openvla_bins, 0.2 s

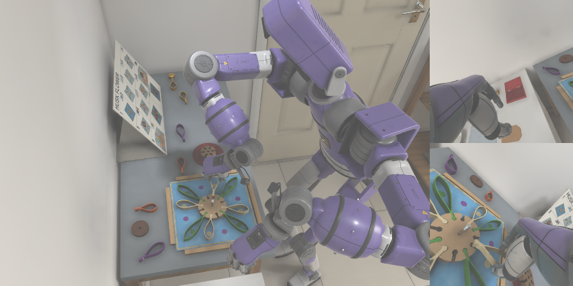R 0 123 1314, 2 47 88, -99 -8 7, 15, tips 15 26 124, 16 67 125, 7 44 63, -10 42 56. L 74 289 937, 1 68 73, 90 -32 29, 20, tips 15 -22 124, 15 -71 125, 7 -43 74, -10 -40 66. Base. Camera 1106, -1 -68 -74

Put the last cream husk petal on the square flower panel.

127 130 131 128 128 128 0 128 128 128 128 128 128 128 128 128 128 128 128 128 128 128 128 128 128 53 128 128 128 128 128 128 128 128 128 128 128 128 128 128 128
